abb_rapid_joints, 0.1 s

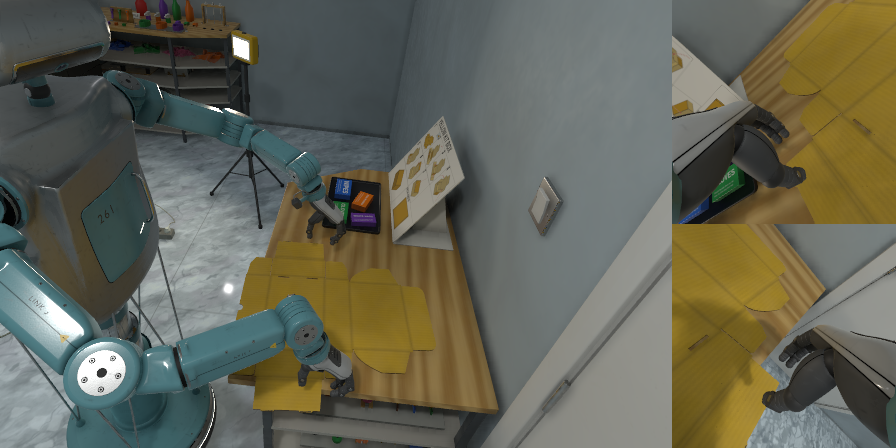R joints 61 27 -56 68 46 -74 28, 589 -214 56, -27 -2 -96, 96 7 -27, 52, tips 15 14 124, 21 81 125, 4 80 125. L joints 61 39 -65 87 46 -74 49, 552 232 66, -21 -2 -98, -98 -8 21, 52, tips 15 -14 124, 21 -80 125, 4 -80 125. Torso joints 367. Base. Camera 582 -654 818, 1 79 -62, 99 7 9
T_ROB_R: MoveAbsJ [60.7,27.1,-55.8,68.3,46.1,-73.8,27.9], vmax, fine, tool0;
T_ROB_R: g_MoveTo 51.8;
T_ROB_R: Set_thumb [14.8,13.6,124.1];
T_ROB_R: Set_index [21.1,80.5,125.1];
T_ROB_R: Set_middle [4.2,80.2,125.2];
T_ROB_L: MoveAbsJ [61.1,38.9,-65.0,87.0,45.7,-73.8,49.2], vmax, fine, tool0;
T_ROB_L: g_MoveTo 51.7;
T_ROB_L: Set_thumb [15.2,-13.6,124.1];
T_ROB_L: Set_index [21.0,-80.2,125.4];
T_ROB_L: Set_middle [4.2,-80.3,125.3];
Set_torso [366.6];
Set_base [0.0,0.0,0.0];

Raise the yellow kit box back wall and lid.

T_ROB_R: MoveAbsJ [60.7,27.2,-55.7,68.6,45.9,-73.6,28.1], vmax, fine, tool0;
T_ROB_R: Set_thumb [14.7,13.5,124.1];
T_ROB_R: Set_index [21.0,80.6,125.1];
T_ROB_R: Set_middle [4.1,80.8,125.4];
T_ROB_L: MoveAbsJ [60.3,38.3,-65.2,85.2,45.0,-72.2,48.7], vmax, fine, tool0;
T_ROB_L: Set_thumb [15.4,-13.5,124.1];
T_ROB_L: Set_index [21.0,-80.6,125.1];
Set_base [-0.1,0.0,0.0];
